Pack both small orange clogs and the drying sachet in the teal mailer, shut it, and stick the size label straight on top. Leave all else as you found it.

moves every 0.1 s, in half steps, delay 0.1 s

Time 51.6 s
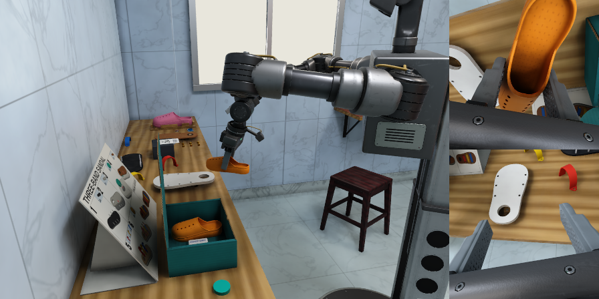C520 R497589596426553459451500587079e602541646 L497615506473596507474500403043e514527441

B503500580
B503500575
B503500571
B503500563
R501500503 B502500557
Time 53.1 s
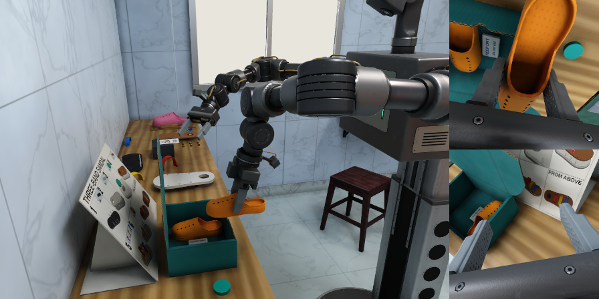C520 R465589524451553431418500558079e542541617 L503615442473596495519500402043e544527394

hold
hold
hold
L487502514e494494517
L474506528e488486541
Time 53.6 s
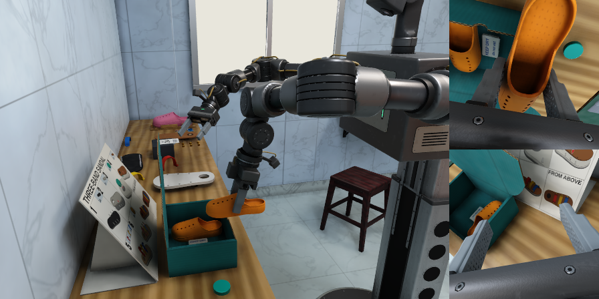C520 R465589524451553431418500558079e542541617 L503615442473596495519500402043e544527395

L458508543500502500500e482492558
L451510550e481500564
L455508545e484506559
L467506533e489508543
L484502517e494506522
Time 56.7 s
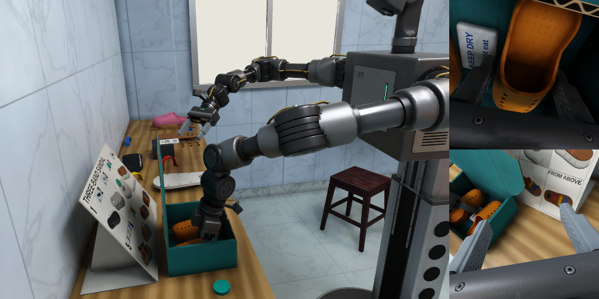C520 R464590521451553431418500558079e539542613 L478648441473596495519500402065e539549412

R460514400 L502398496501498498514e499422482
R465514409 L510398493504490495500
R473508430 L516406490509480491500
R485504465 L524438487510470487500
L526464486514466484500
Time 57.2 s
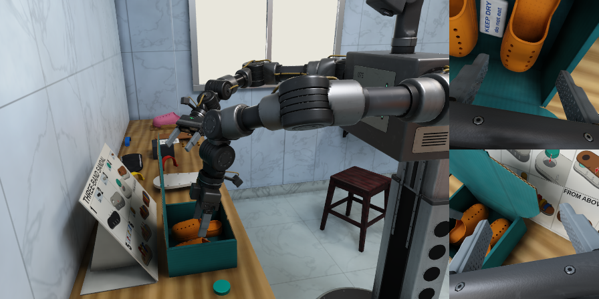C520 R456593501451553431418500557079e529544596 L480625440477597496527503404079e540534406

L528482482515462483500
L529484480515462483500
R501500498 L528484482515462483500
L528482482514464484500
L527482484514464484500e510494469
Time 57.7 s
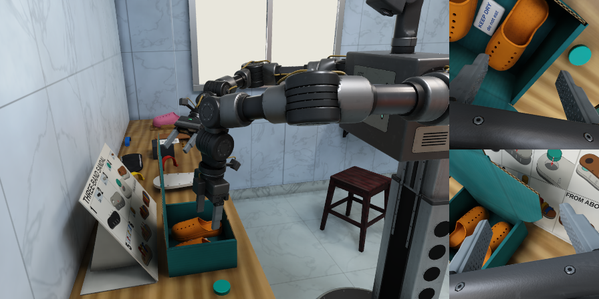C520 R456593501451553431418500558079e529544596 L487620436490599503556508418079e541533400

L529482485516464483500e511484472
L527482484516462483500e512486468
L528482482515462483500e513488466
L527482484515464483500e514488465
L525482483514464484500e515488467
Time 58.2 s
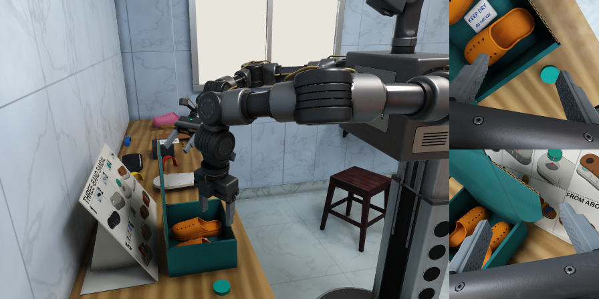C520 R456593501451553431418500558079e529544596 L493616432501599514580508440079e545530392

L523482484516464485500e518498462
L521480483517462486500
L513480482518462489500
L507482481519462493500
L498482481520464496500
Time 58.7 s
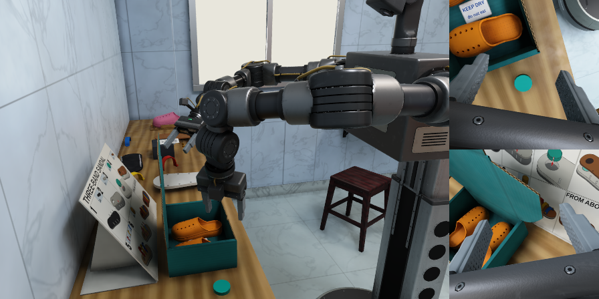C520 R456593501451553431418500558079e529544596 L498611427505596529595504469079e550532381

L491480481520464500500
L484482482521462503500
L479482479522462506500
L475482478523462506500
L473482477521464507500
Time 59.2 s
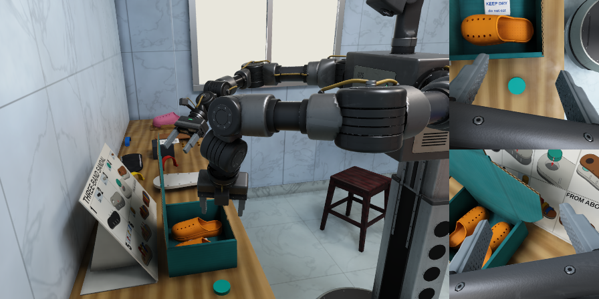C520 R456593501451553431418500558079e529544596 L494606423492589545600508501079e558537368

L472482479521464507500
L472480479520464509500
L472480479522464510500
L473482477522464510500
L474482475523464508500
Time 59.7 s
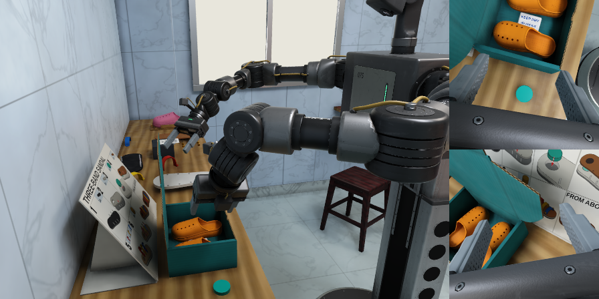C520 R456593501451553431418500558079e529544596 L488602417471579554594512533079e567544358

L472480474521462507500
L471480476521462507500
L473480477521464507500
L474480475523464508500
L473480472522464510500
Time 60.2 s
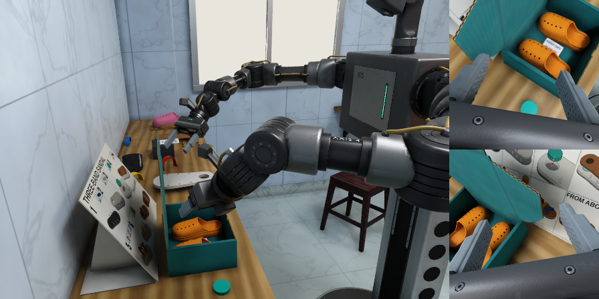C520 R456593501451553431418500558079e529544596 L481597411450567555578508562079e576550352

L473482472520462509500
L475482473520464509500
L479484479517470506500
L486488483514478504500
L492492490507488503500
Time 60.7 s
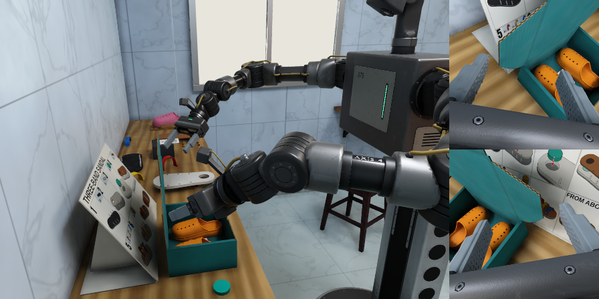C520 R456593501451553431418500558079e529544596 L475593405431555547557501582079e581555349

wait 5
R499500502
hold
hold
hold
R487516481500498500500 L480514515
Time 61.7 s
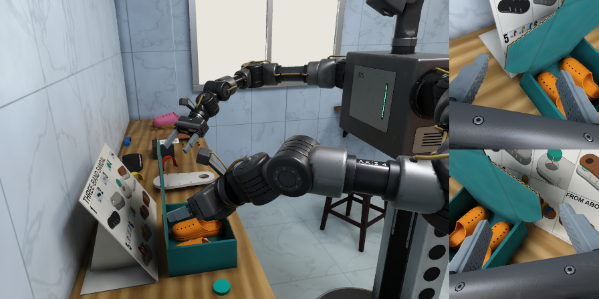C520 R456593501451553431418500558079e529544596 L475593404429553546554500584079e582556349

R472530461 L461530528500498500500
R457546441 L441548541
R452548436500500500476 L438550540500498500476
R462542443e480522425 L447542535
R476528460500500500461 L464528525500498500465
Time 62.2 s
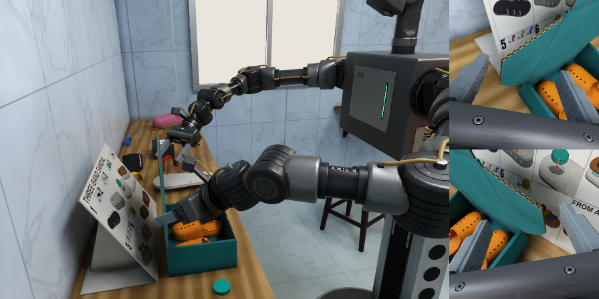C520 R447601490452553430418500557073e524550580 L464601412429553546554500584068e571562358

R489518475 L483518518
R499514482499500502476 L496514518500500500481
R512510488 L508508517
R521506492500500500490 L517506516500500500490
R527504495501500498488 L521504516500500500490
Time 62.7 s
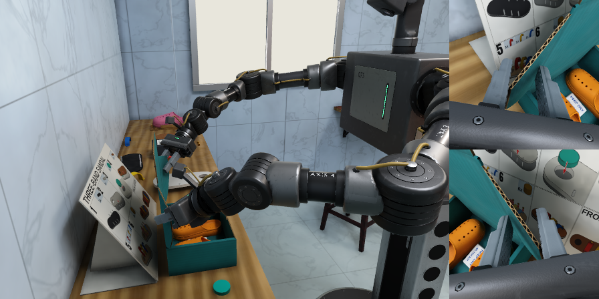C520 R447605485452553430417500556023e523552577 L461605416428553546554500584023e569564361

R527502495500500500490 L523502517500500500490
R527500490500500500491 L520502523500500500489
R522500490 L516500518
R515500491500502500497 L509500513
hold
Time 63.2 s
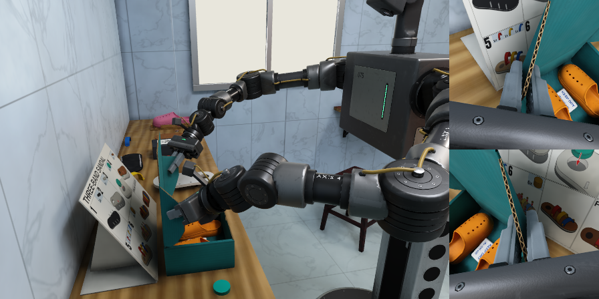C520 R452605483453553430417500556003e524553579 L466605420428553546553500585007e571565359

R503498499500500500505
hold
hold
hold
hold
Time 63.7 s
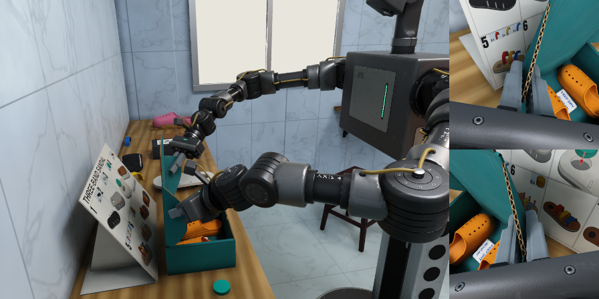C520 R453605483452553430417500556007e524553579 L466605420428553546553500584007e571565359

hold
R501500498500510500497 L502498505500490500497
R502498496500520500500 L502498510498478499500
R503498493502532501500 L505498513498466499500
R503498495502540501507 L506498516498460499500
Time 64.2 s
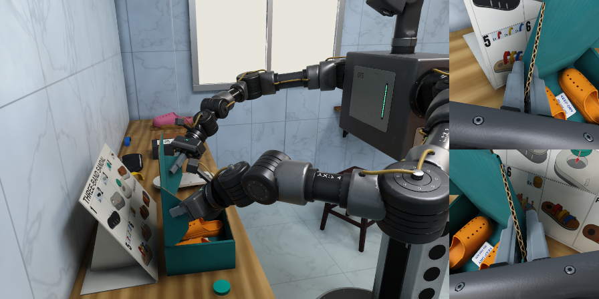C520 R453605482445553436424500565003e524553579 L466605422424553536543500590003e571566360

R503498495500544500497 L507500514500456500500
R505500494500542500500e494504466 L507500514500458500500
R505500494499542502500e493506462 L509502515501458503500
R505500494498544504507e493508453 L509502515500458504500
R507502494498542504500 L510504516500458504500
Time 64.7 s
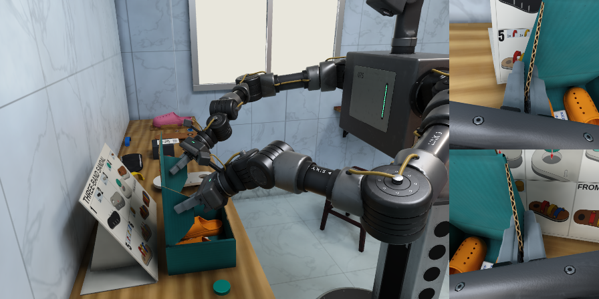C520 R454605481425552460453499588003e523555571 L468605425415552506508501600003e566571367

R507502494497542505500 L509504515501458507500
R507504494497540507500 L510504516501458507500e469528552
R511506496495538506500 L513508515501462507500e476532553
R524514500496530500500 L525518514503474503500
R538526504497518497500 L540532514503486497500
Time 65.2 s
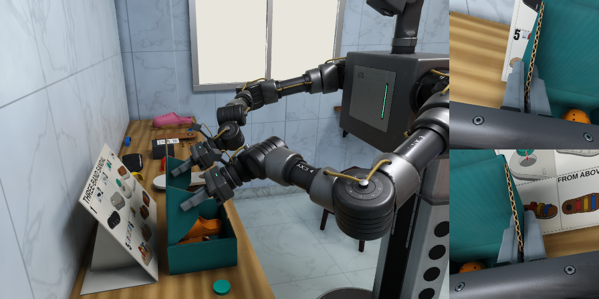C520 R457606480414548485483501599003e523563558 L471606429415548479475499597003e560578378

R547538508498506490500 L547546513506496492507
R549546509499500488500e513542510 L548554511506500487500
R548554511500498485500e512540512 L544562509505504485500
R544558509500494485500 L539564507504506486500
R537560510504492486500 L531564503501508487500
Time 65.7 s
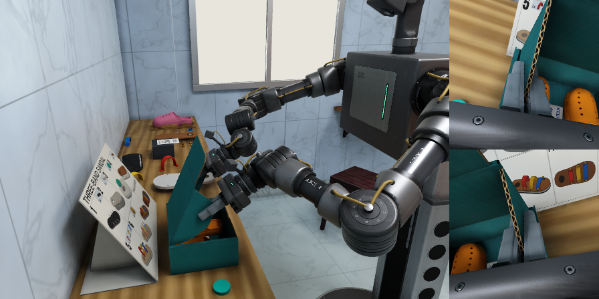C520 R469615482417554485484503599003e526572561 L483617431418554481475497597003e567589379

R529556509506494487500 L525558503499506488500
R517538506504496491500 L515538500498504490500
L504520500
hold
hold
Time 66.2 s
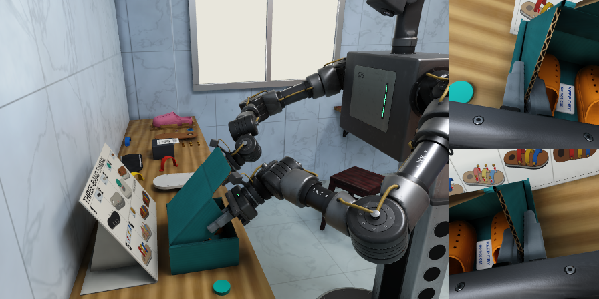C520 R473622483420558484481501598003e527575562 L486625431420558483479499598003e569590377

R500504500499500497500
R498504499499500497523
hold
hold
hold
R500500500
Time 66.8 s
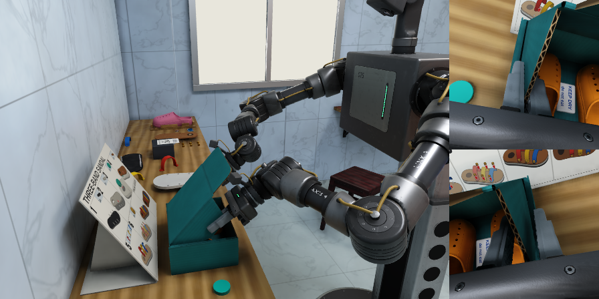C520 R473623483421559484481501598026e527575562 L486625431421559483478499598003e569591378

hold
R510494502496496498500
R524486505490490498500
R544476509482482496500e502486567
R562468513477476494500e506480588
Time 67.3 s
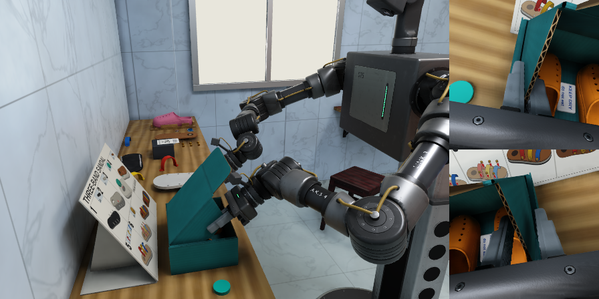C520 R477620484423559476475508597026e528575569 L486625431421559483479499598003e569591378

R562466518478470496540
R551468523484466501540
R530474529495466511540
R512478536505466518535
R498482537510466522500
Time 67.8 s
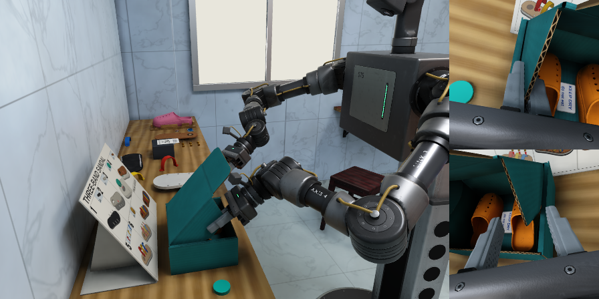C520 R488613490430553451451514586064e532570591 L486625431421559483478499598003e569591378

R493484539511466525500
R493486539511468525500
R493490539512468526500
R493490530513466524534
R493494521513466524500
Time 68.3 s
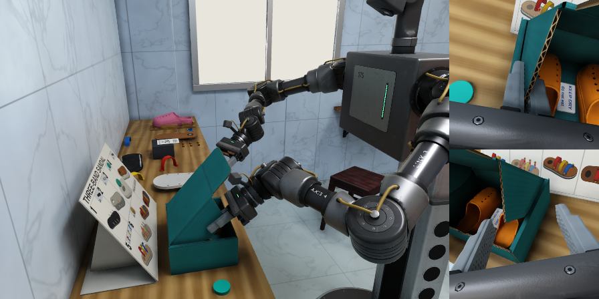C520 R486610499436545438428494569084e539567606 L486625431421559483478499598003e569591378

R491496509513468524500
R492500498511468525500
R492502490511468525500e497492501
R492504488512468526500
R492502488513468524500
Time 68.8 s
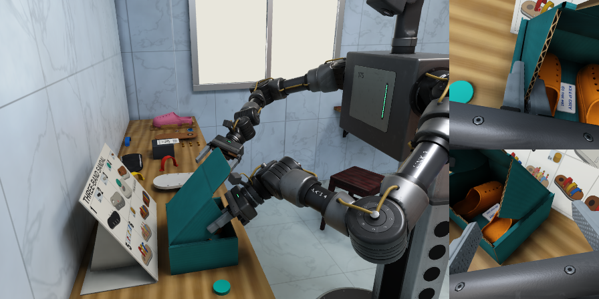C520 R484610498446540426416471546104e540565609 L486625431421559483478499598003e569591378

R492504488513468524500
R492504488513468524500
R492506488513468524500
R492504490511468523500
R492504490511466523500
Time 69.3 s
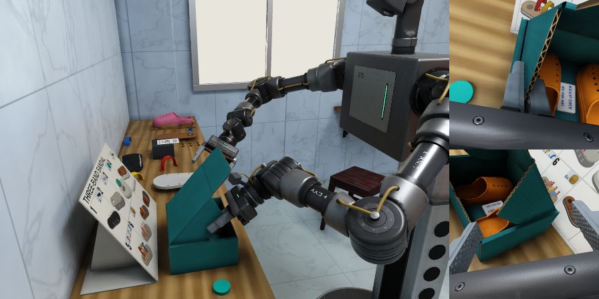C520 R482611496460539417415451518104e538563606 L486625431421559483478499598003e569591378

R493504490511468523500
R493506490513468524500
R491508485511470523500
R489512475511470523500
R489520462508478517500e472494450
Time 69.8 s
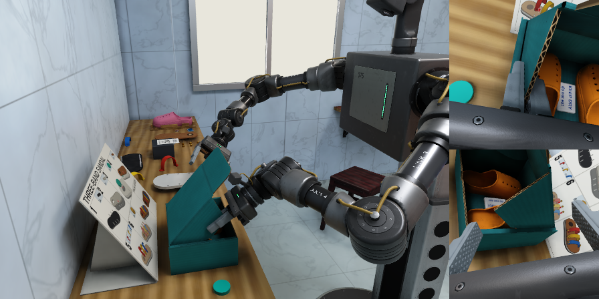C520 R480613492475541412425434491104e533560600 L486625431421559483478499598003e569591378

R486526445505488509500
R485530438
R486530441
R489520457
R495510478
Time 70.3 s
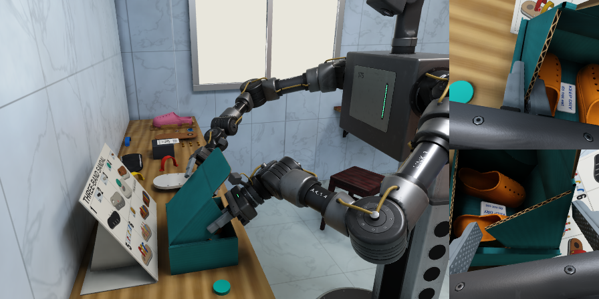C520 R477619479478542412429431485104e528564587 L486625431421559483479499598003e569591378

R498502495
hold
R499500502500500500471
hold
hold
